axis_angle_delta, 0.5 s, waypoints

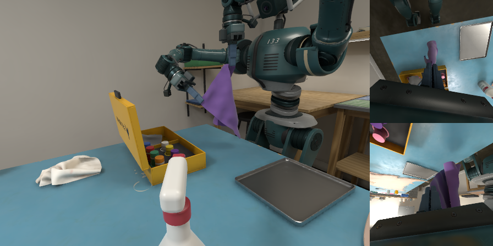R 448 38 211, -40 65 -65, -72 -66 -22, 2. L 327 67 338, 0 0 -100, 33 94 0, 2. Base. Camera 792 668 338, -38 -88 -29, -91 41 -6

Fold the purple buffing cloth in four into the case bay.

right position: 1.8 -0.8 1.7; rotation: -0.45 -0.63 0.63 15.1; gripper: 0.0
left position: -0.8 -1.7 -1.2; rotation: -0.02 -0.05 1.00 5.1; gripper: 0.5
